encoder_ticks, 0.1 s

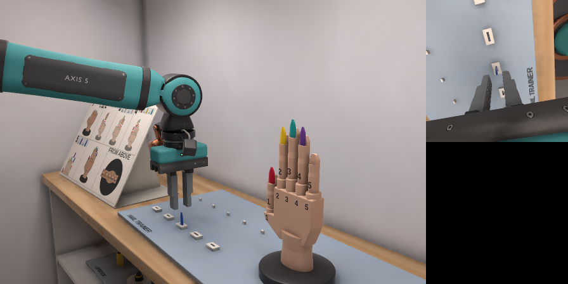R joints -22 -17 119 0 78 -101, 443 155 70, 0 0 -100, -84 -54 0, 20. Camera 525 -694 363, -1 98 -19, 100 1 -2
1797,1849,3403,2048,2939,903,20

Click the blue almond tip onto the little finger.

1797,1851,3412,2049,2929,903,20
